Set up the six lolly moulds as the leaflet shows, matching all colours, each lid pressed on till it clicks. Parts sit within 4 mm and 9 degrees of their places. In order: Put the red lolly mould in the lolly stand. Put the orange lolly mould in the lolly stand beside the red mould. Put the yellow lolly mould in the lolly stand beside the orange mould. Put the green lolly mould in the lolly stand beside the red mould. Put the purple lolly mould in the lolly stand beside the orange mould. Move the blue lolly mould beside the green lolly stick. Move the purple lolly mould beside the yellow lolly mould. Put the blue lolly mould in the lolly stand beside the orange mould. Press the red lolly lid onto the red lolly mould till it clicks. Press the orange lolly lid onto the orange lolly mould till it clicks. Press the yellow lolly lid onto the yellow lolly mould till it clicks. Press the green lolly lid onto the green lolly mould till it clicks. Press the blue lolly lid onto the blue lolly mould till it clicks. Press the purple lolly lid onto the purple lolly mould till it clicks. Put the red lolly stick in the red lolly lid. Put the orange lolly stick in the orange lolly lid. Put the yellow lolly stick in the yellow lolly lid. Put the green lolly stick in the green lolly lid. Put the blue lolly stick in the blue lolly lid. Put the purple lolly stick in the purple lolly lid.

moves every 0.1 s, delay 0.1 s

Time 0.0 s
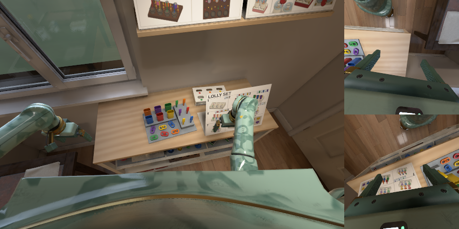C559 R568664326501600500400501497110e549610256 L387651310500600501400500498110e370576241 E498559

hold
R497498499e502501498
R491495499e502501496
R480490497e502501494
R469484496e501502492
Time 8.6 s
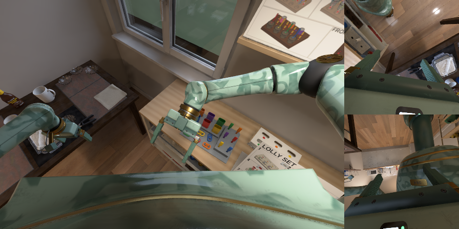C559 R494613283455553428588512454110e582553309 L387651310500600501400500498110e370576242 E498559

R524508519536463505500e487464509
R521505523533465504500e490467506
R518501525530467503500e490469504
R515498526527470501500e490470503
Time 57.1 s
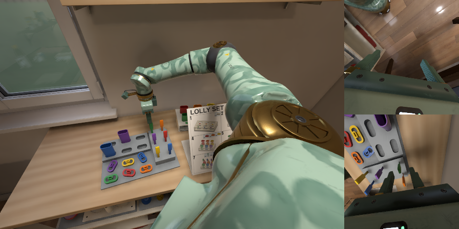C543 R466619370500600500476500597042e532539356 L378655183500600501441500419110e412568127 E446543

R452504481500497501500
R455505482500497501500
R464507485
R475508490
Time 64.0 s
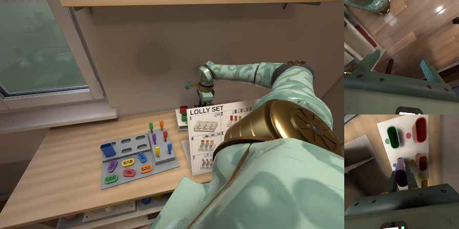C543 R537623392499600502489498599024e582546338 L378656183500600501441500419110e412568127 E446543

R500517500e494494506
R500521500e492496507
R499520500e491497507
R500517500
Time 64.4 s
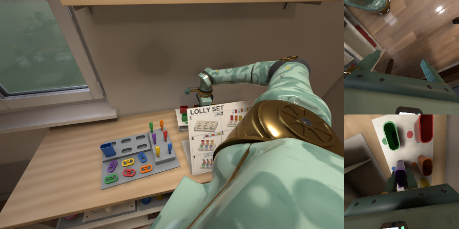C543 R538630392499600502489498599024e579544341 L378655183500600501441500419110e412568127 E446543

R500512500
R500507500
R500503499
hold
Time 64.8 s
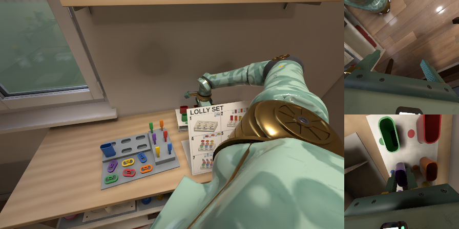C543 R537636392499600502489498599024e576544343 L378656183500600501441500419110e412568127 E446543

hold
R500500500500500500518
hold
hold
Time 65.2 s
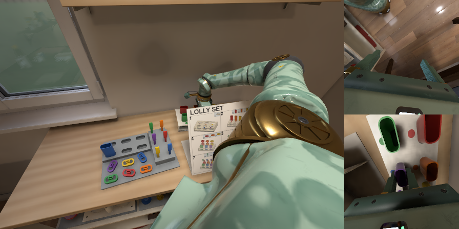C543 R537636392499600502489498599040e576544343 L378656183500600501441500419110e412568127 E446543

hold
R500497499
R500493499
R501485500
R501475500
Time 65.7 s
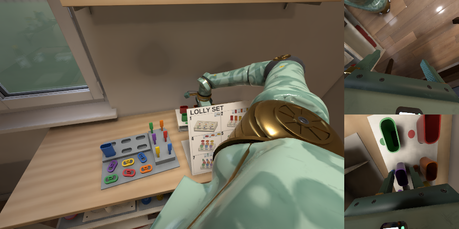C543 R537634392499600502489498599042e577544342 L378656183500600501441500419110e412568127 E446543

R493471496
R479472490
R466477485
R458484481500499500500
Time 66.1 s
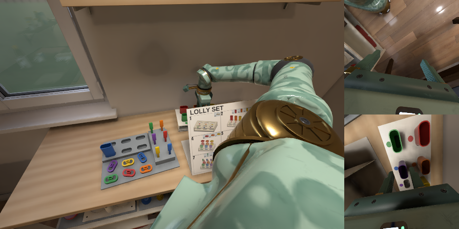C543 R533623390499600502489498599042e580543340 L378656183500600501441500419110e411568127 E446543

R454489478
R453492477500498500500
R453494477499497500500
R453495478499497500500
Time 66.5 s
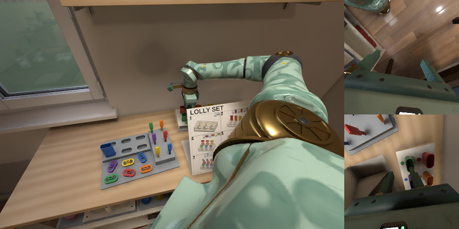C543 R514618382499600503488497599042e573542345 L378656183500600501441500419110e412568127 E446543

R452496477499497500500
R453497477500497500500
R453497477500497501500
R453498478499497501500
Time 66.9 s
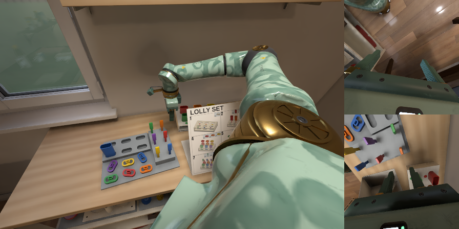C543 R493616372500600502483498599042e559540351 L378656183500600501441500419110e412568127 E446543

R452499477499496501500
R452499478500496501500e457496507
R453500477500497500500e453495505
R453501477499497500500e454499502
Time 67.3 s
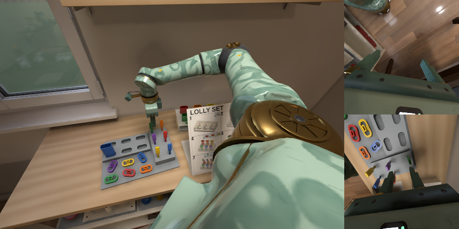C543 R472616362499600501478499598042e541539356 L378656183500600501441500419110e412569127 E446543

R453502478499497501500
R453502478500497501500
R454503477500497501500
R454504477500498501500
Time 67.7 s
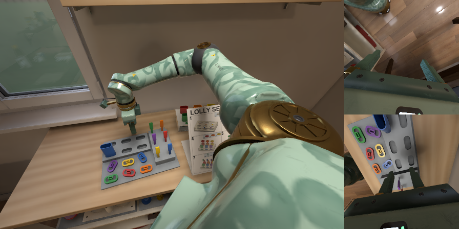C543 R451617352499600500474500596042e520539355 L378655183500600501441500419110e412568127 E446543

R455507478500498501500
R457510480
R464511484
R475512489
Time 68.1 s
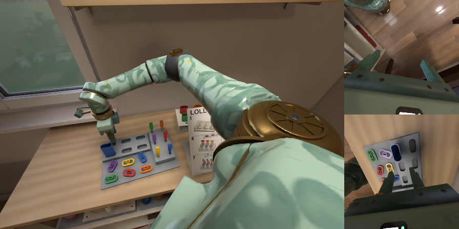C543 R432620343499600499471500596042e501543350 L378656183500600501441500419110e412568127 E446543

R486511493
R494508498
R498505500
R500502500
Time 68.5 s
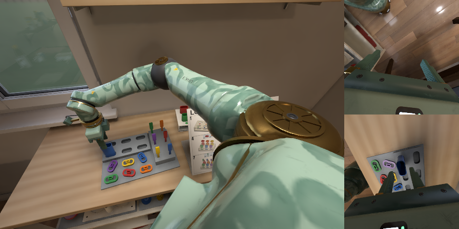C543 R424624340499600500471500596042e493546346 L378656183500600501441500419110e412568127 E446543

R500500500500500500500
hold
hold
hold
R500506500
